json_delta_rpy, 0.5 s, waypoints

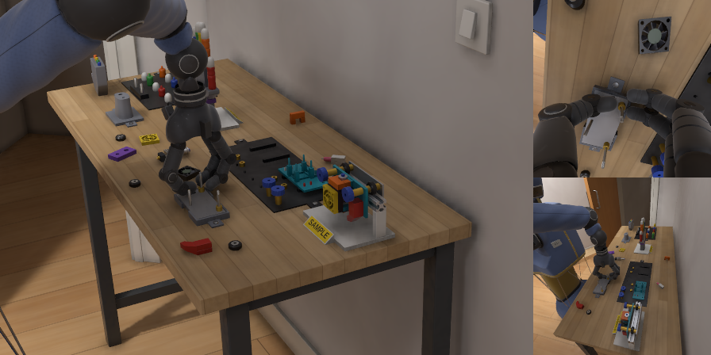R 612 -116 15, 0 0 -100, 89 46 0, 13, tips 0 -19 159, 15 16 159, -15 18 161. Base. Camera 450 -1667 759, 17 89 -42, 98 -21 -5

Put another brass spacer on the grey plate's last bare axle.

{"arm": {"position": {"x": 1.3, "y": 1.3, "z": 48.3}, "rotation": {"roll": 0.1, "pitch": 0.0, "yaw": 2.0}, "thumb": {"thumb_x": 0.0, "thumb_y": -0.9, "thumb_z": 0.0}, "index": {"index_x": 0.0, "index_y": 1.6, "index_z": 1.1}, "middle": {"middle_x": 0.0, "middle_y": -0.6, "middle_z": 0.1}}, "base": {"forward": -0.1, "left": 0.2, "turn_left": 0.0}}
